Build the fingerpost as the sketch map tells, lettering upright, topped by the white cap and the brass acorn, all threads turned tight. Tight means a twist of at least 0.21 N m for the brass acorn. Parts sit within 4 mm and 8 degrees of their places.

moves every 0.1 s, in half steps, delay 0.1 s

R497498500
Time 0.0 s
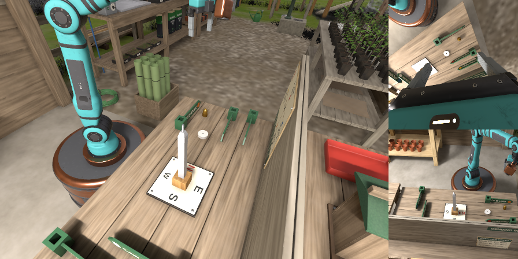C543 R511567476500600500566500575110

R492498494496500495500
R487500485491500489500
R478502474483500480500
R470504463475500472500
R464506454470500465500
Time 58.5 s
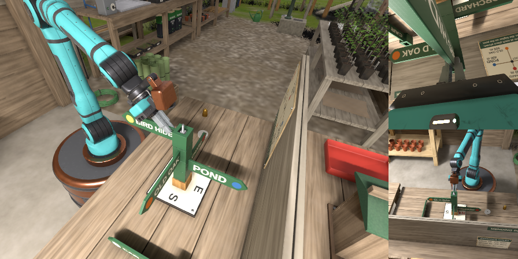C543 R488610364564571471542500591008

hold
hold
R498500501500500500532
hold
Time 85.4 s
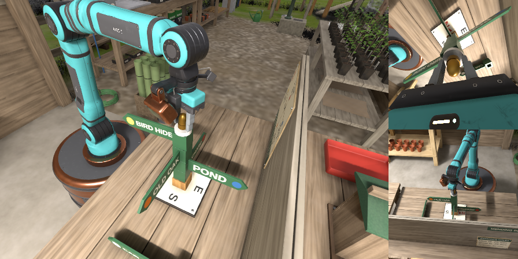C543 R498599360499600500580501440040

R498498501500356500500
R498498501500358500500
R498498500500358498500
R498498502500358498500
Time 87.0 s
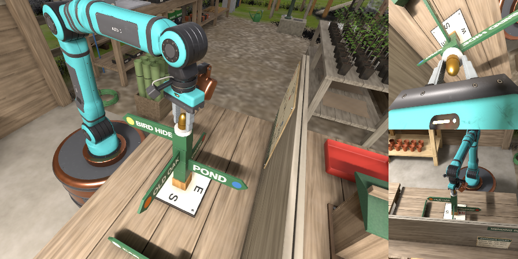C543 R498599360500600500420501560040

R498498501501356502500
R498498501500358500500
R498496500500380500500
R498496502500422500500
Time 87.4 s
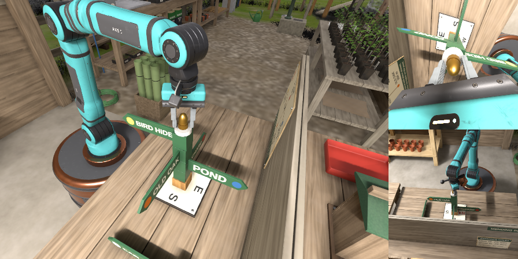C543 R498600360500600500401500486040

hold
hold
R497498501500498500482
hold
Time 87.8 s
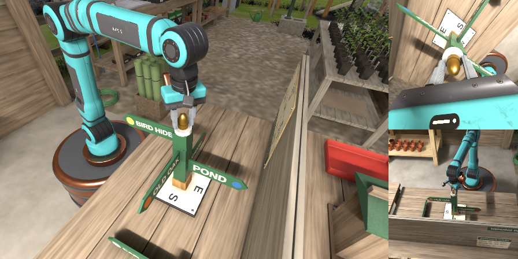C543 R498599360500600500407500462040

hold
hold
R499498502500524500500
R499498502500566500492
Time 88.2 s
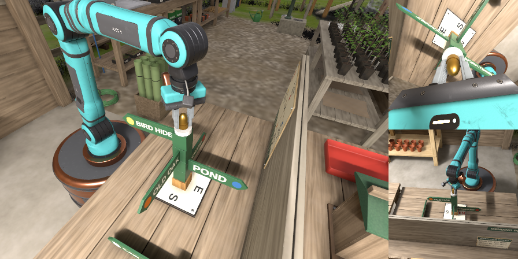C543 R498599360500600500407500463029

R499498502500606500500
R499498502500630500500
R500498502500640500500
R498498500500642500500
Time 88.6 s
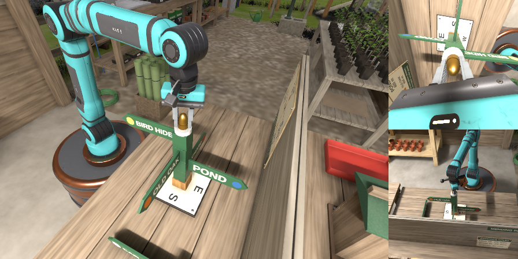C543 R498599360500600500401500516029

R498498501500644500500
R498498501500644500500
R498498501500644500500
R499498501500642500500
